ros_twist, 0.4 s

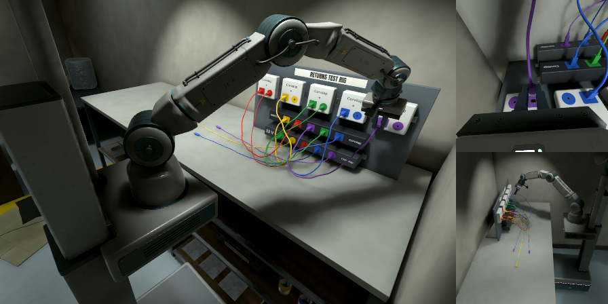R 737 -326 227, 50 2 -87, -4 100 0, 14. Base. Camera -162 -503 551, 60 62 -51, 72 -69 2

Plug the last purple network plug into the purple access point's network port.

twist: {linear: {x: 0.042, y: 0.003, z: 0.009}, angular: {x: 0.00, y: 0.00, z: 0.00}}
gripper: {position: 0.000}
cmd_vel: {linear: {x: 0.000, y: 0.000}, angular: {z: 0.000}}
